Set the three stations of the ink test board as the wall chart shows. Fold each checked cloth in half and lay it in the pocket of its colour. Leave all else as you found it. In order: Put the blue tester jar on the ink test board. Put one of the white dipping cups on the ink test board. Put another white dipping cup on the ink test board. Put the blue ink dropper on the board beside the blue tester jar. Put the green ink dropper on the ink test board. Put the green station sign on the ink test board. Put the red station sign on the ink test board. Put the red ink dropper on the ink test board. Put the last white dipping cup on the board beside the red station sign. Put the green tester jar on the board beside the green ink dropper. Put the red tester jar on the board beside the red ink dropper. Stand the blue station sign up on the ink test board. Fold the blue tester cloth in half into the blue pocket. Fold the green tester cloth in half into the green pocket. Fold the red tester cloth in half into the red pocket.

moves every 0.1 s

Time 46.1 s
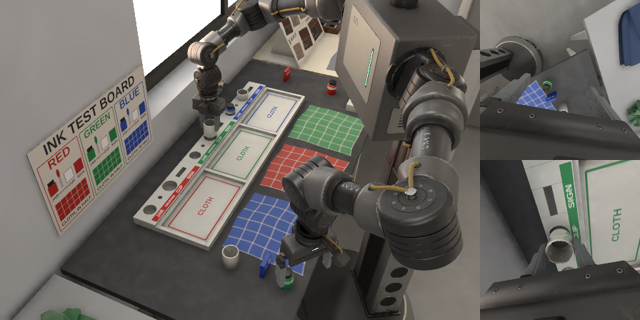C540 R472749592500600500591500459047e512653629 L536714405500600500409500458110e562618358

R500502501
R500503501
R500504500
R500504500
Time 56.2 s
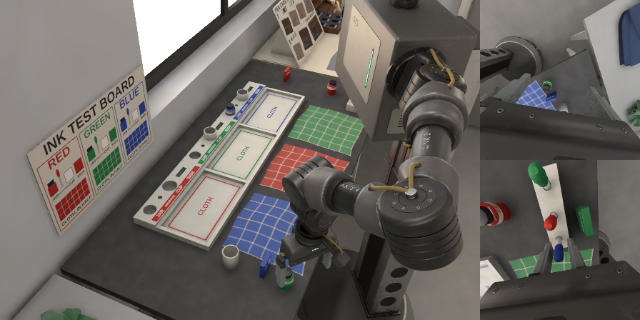C540 R619752650500600500591500458028e581638669 L536714405500600500409500458110e562618358

hold
R500500500500500500497
hold
R500500500500500500497
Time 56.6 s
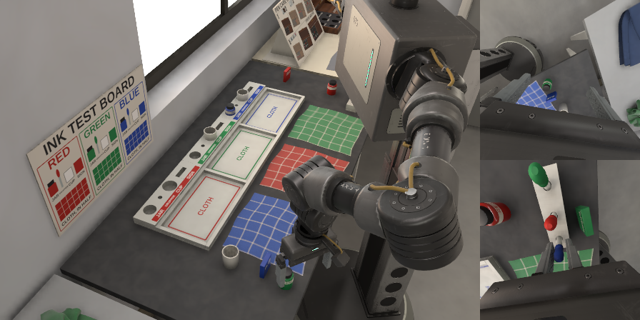C540 R619752650500600500591500458022e581638669 L536714405500600500409500458110e562618358

hold
R500500500500500500497
hold
R500500500500500500497
hold
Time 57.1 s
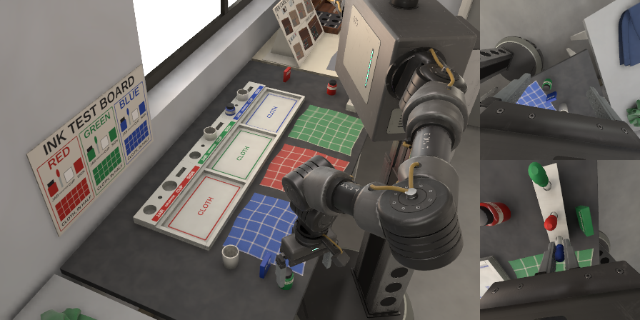C540 R619752650500600500591500458015e581638669 L536714405500600500409500458110e562618358

hold
R500500500500500500497
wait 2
R500492500
R500483500
R501471500
R498464500
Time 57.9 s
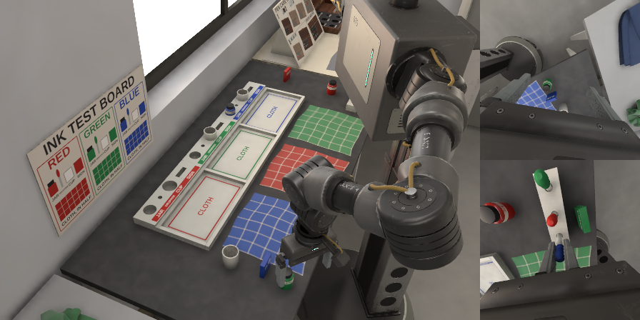C540 R619746650500600500591500458015e580632670 L536714405500600500409500458110e562618358

R489462501
R476466502e492452500
R462477503e489452498
R454488505
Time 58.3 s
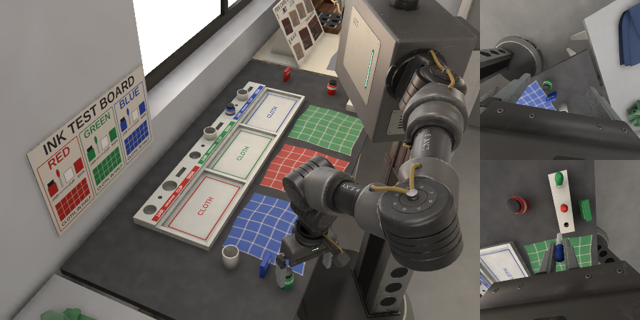C540 R611733650500600500591500458015e578615670 L536714405500600500409500458110e563618358

R449496506
R449500505
R449500505
R449500505
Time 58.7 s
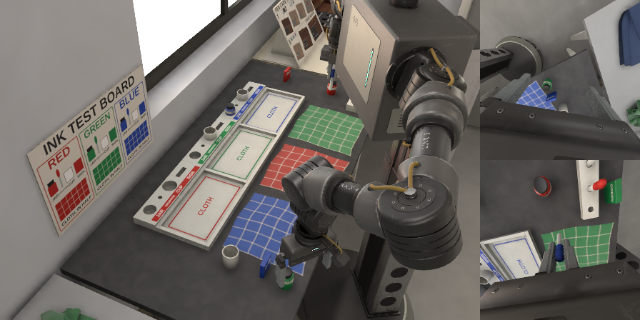C540 R591733653500600500591500458015e575604668 L536714405500600500409500458110e562618358

R448500504
R449500503
R448500502
R449500501
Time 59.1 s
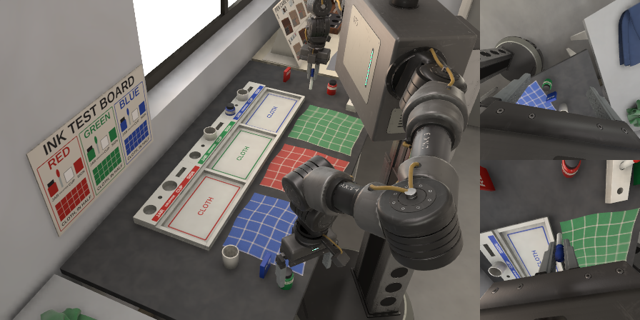C540 R571733654500600500591500458015e574601668 L536714405500600500409500458110e562618358

R449500499
R449500498
R449500496
R449500496
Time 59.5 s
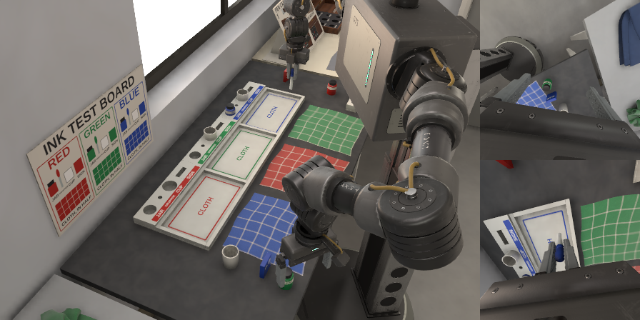C540 R551733654500600500591500458015e572606668 L536714405500600500409500458110e562617358

R449500494
R449500494
R449500492
R450501492
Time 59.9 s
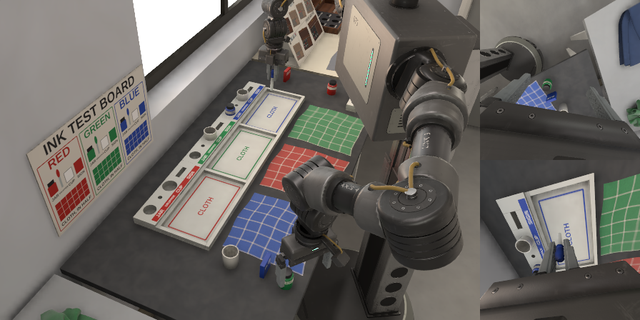C540 R530733651500600500591500458015e570619669 L536714405500600500409500458110e562618358

R450501491
R450501491
R450501490e473547487
R451503490e465540483
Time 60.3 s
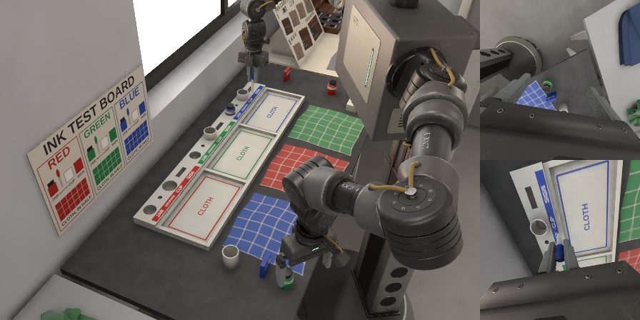C540 R511733648500600499591500458015e562639666 L536714405500600500409500458110e562618358

R458509492e465528483
R467515493e468520484
R481519496e479511489
R492519499e490507494
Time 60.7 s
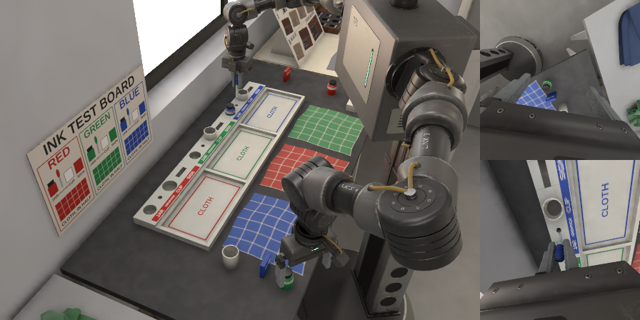C540 R498737645501600500591499458015e551647660 L536714405500600500409500458110e562618358

R499515501
R501509501
R501505500
hold
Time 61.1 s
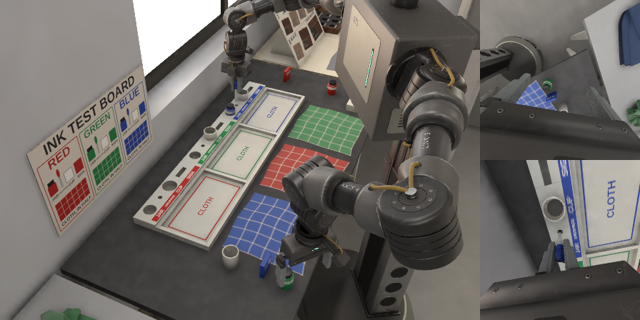C540 R497742646500600500591500458015e550649660 L536714405500600500409500458110e562618358

hold
hold
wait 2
R500501500
R500503499
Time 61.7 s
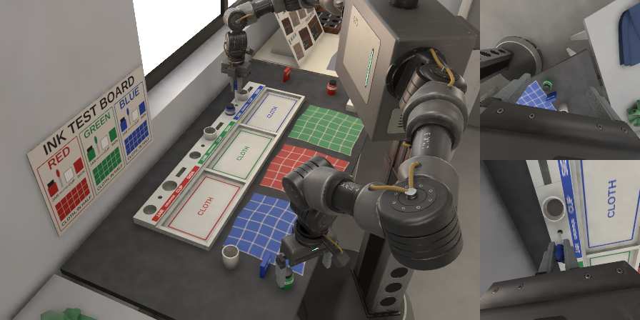C540 R497743645500600500591500458015e550649660 L536714405500600500409500458110e562618358

R500504499
R501504499
R500504500
R500505500
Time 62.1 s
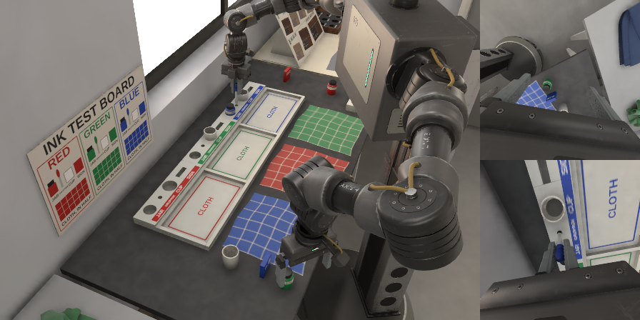C540 R497745645500600500591500458015e550650659 L536714405500600500409500458110e562618358

R500506500
R500506500
R500505500
R500505500
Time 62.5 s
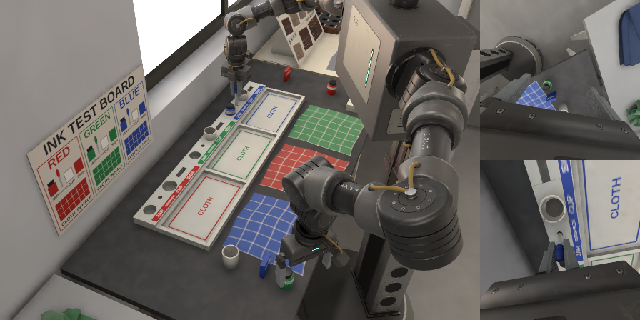C540 R497747645500600500591500458015e549651659 L536714405500600500409500458110e562618358

R501506500
R501506500
R500506500
R500506500
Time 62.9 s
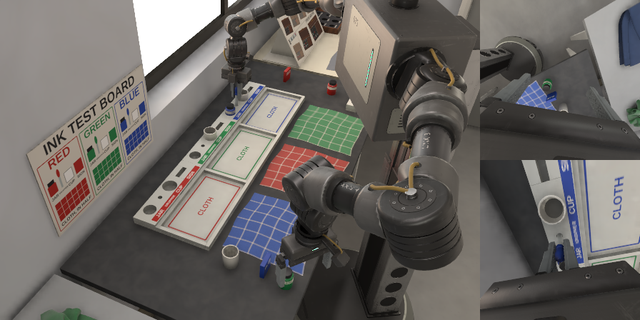C540 R497749645500600500591500458015e549652658 L536714405500600500409500458110e562618358

R500506500
R500505500
R500505500
R500506500
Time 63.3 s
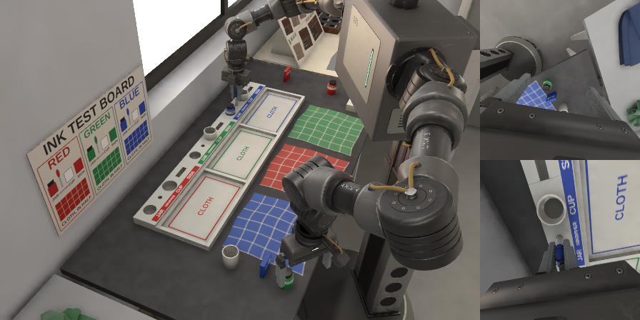C540 R497752645500600500591500458015e549654658 L536714405500600500409500458110e562618358

R500506500
R500505500
R500500500
hold
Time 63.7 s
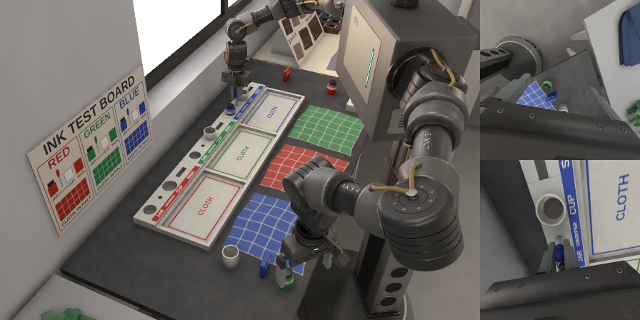C540 R497752645500600500591500458015e549654657 L536714405500600500409500458110e562618358

hold
hold
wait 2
R500500500500500500525
hold
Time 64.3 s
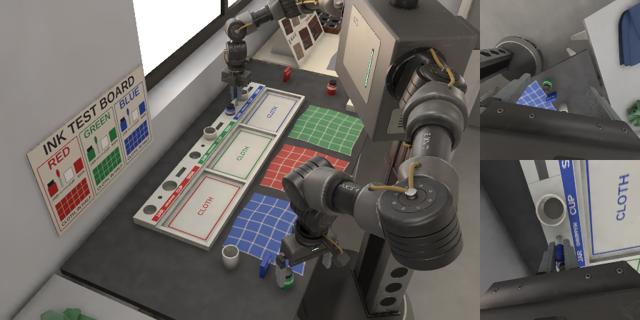C540 R497752645500600500591500458015e549654657 L536714405500600500409500458110e562618358

hold
hold
hold
hold
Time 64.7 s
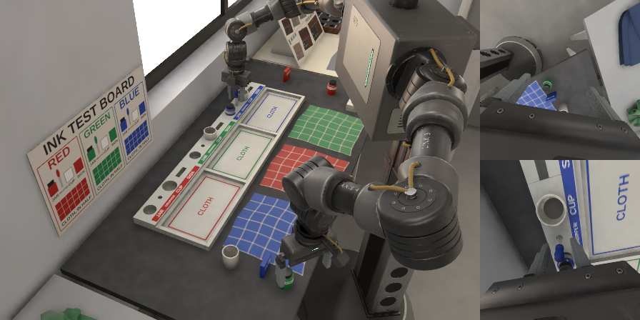C540 R497752645500600500591500458040e549654657 L536714405500600500409500458110e562618358

R500498500
R500491500
R500482500
R500474500
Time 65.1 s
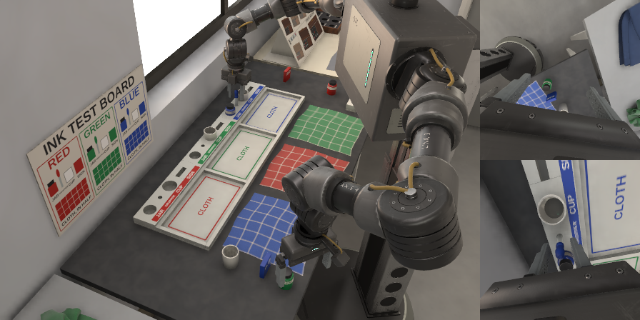C540 R497749645500600500591500458040e549653658 L536714405500600500409500458110e562618358

R500470500
R501471500
R501476500
R500486500
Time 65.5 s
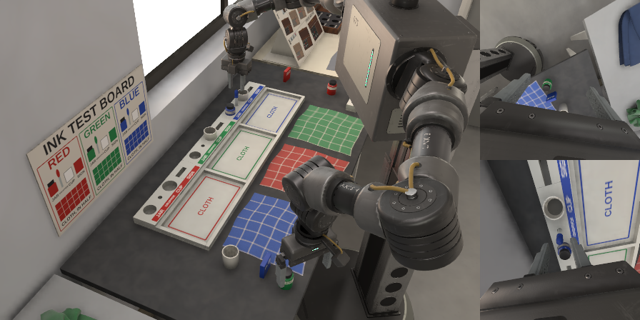C540 R497738645500600500591500458040e551647661 L536714405500600500409500458110e562618358

hold
hold
hold
R508500501
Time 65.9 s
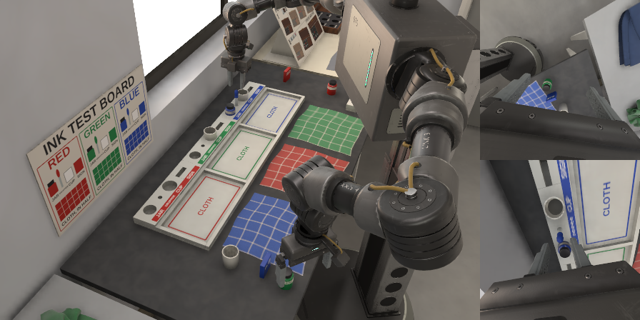C540 R497737645500600500591500458040e551646661 L536714405500600500409500458110e562618358

R517499503
R528499506
R536499508
R544499509
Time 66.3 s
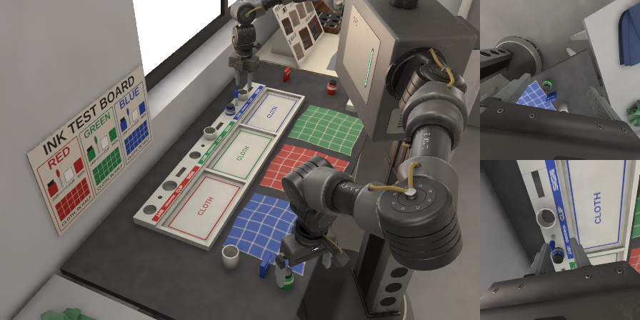C540 R504737647500600500591500458040e558641664 L536714405500600500409500458110e562618358

R549499510
R551499510
R550499510
R550499510
